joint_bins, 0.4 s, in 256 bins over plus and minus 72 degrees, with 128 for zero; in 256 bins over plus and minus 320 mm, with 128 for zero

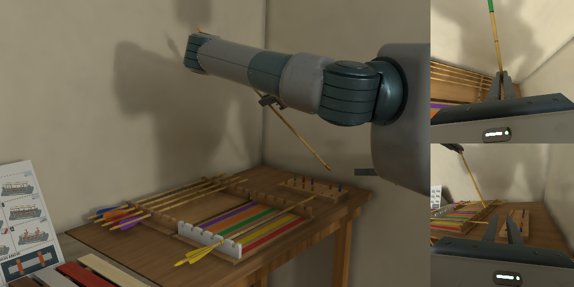R joints -1 14 19 107 86 -63 -49, 594 -264 114, 71 69 -12, 65 -71 -27, 24. L joints 100 23 -103 125 28 -102 -32, 687 78 378, 92 13 -36, 33 -74 59, 7. Torso joints 824. Base. Camera -620 803 581, 90 -38 -23, -39 -92 0

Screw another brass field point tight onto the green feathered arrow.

131 132 125 135 140 118 53 49 117 149 148 104 191 142 117 1 128 128 128 128
